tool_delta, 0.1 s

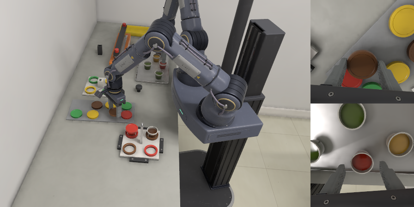R 117 889 1468, 0 100 -1, -8 1 100, 62. L -121 914 1003, -1 100 0, -63 0 77, 54. Base. Camera 962, 5 65 76, 100 -8 0

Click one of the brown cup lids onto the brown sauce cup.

R500500500500500500500 L472456486500500500491
